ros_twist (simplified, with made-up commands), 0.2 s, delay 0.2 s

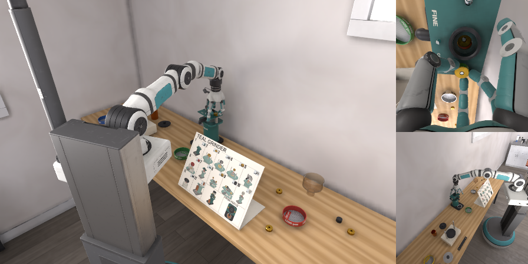R 803 -66 225, 0 0 -100, 16 -99 0, 25, tips 0 -21 143, 89 -29 145, 14 14 144, -9 19 144, -89 -29 145. Base. Camera -613 -573 983, 79 35 -51, 39 -92 -4

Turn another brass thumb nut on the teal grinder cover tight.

twist: {linear: {x: 0.002, y: 0.001, z: -0.002}, angular: {x: 0.00, y: 0.00, z: 0.88}}
gripper: {position: 0.005}
thumb: {thumb_x: 0.000, thumb_y: 0.103, thumb_z: -0.055}
index: {index_x: -0.031, index_y: 0.016, index_z: 0.027}
middle: {middle_x: -0.052, middle_y: -0.082, middle_z: -0.048}
ring: {ring_x: 0.053, ring_y: -0.069, ring_z: -0.047}
little: {little_x: 0.031, little_y: 0.008, little_z: 0.033}
cmd_vel: {linear: {x: 0.000, y: 0.000}, angular: {z: 0.00}}
